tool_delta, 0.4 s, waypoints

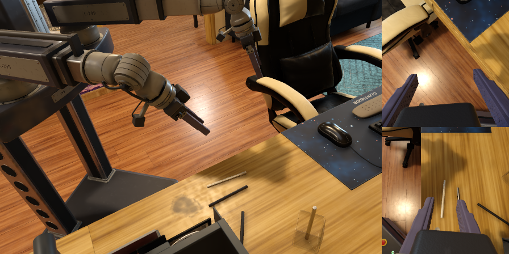R -27 472 570, 53 83 19, 34 0 -94, 32. L 175 500 887, 32 95 -7, -14 -3 -99, 80. Camera 721, -8 64 77, 99 12 0

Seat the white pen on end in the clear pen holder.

R445499581 L468497592
